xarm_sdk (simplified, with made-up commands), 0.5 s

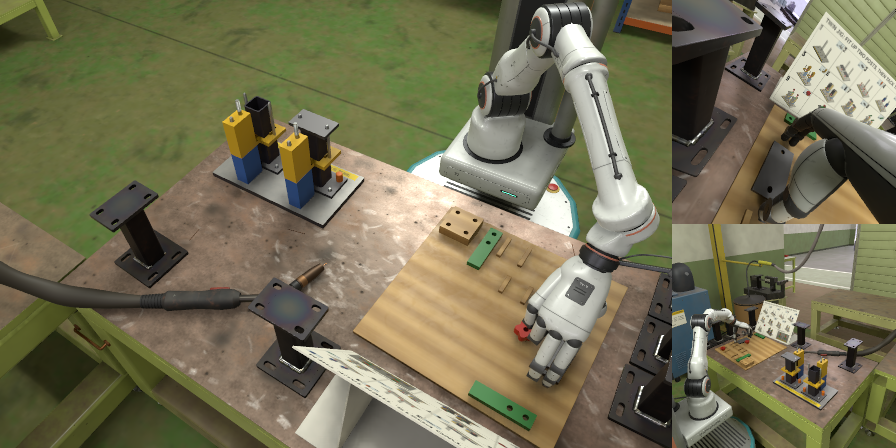R 673 366 38, 1 -1 -100, 99 -13 1, 118, tips 21 -3 177, 34 136 178, 9 136 178, -14 57 94, -30 55 84. Base. Camera 1283 312 981, -53 -39 -76, -54 84 -5
arm.set_servo_cartesian([672.5, 366.1, 37.7, 179.6, 0.5, 82.4])
arm.set_gripper_position(734)
arm.move_thumb(20.9, -3.1, 176.6)
arm.move_index(34.0, 135.7, 178.1)
arm.move_middle(9.2, 136.2, 177.9)
arm.move_ring(-13.9, 57.2, 94.0)
arm.move_little(-30.1, 55.3, 84.3)
base.move(0.0, 0.0, 0.0)

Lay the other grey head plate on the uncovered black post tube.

arm.set_servo_cartesian([672.4, 365.7, 28.6, 179.5, 0.4, 82.4])
arm.move_thumb(21.0, -3.1, 176.6)
arm.move_index(34.0, 135.4, 178.1)
arm.move_middle(9.2, 135.8, 178.2)
arm.move_ring(-14.0, 57.3, 94.0)
arm.move_little(-30.2, 55.6, 84.0)
base.move(0.0, -0.1, 0.0)
